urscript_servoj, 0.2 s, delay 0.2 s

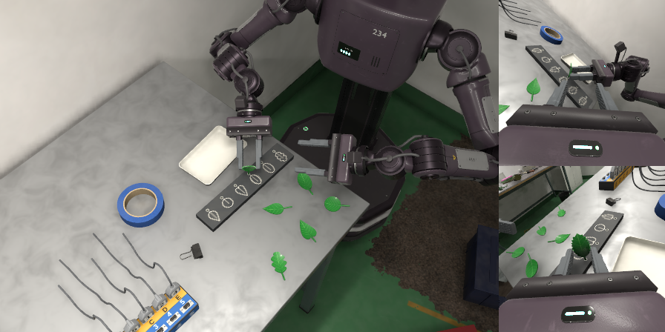R joints 19 36 -11 127 -61 -41 -94, 542 -109 47, 75 45 -48, 44 -89 -15, 33. L joints 46 44 -30 112 -59 12 -87, 502 11 121, 20 -93 -32, -83 -33 45, 55. Torso joints 516. Camera 1175 232 1114, -49 -26 -83, -50 87 2
servoj([0.3384, 0.6348, -0.1856, 2.2165, -1.0583, -0.7069, -1.6488]) # right
rq_move(178) # right
servoj([0.7986, 0.7633, -0.5268, 1.9494, -1.0337, 0.2084, -1.5178]) # left
rq_move(128) # left
set_torso([0.516])

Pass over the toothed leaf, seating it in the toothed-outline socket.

servoj([0.3444, 0.6343, -0.1916, 2.2119, -1.0711, -0.7110, -1.6403]) # right
rq_move(115) # right
servoj([0.7992, 0.7634, -0.5261, 1.9503, -1.0340, 0.2085, -1.5166]) # left
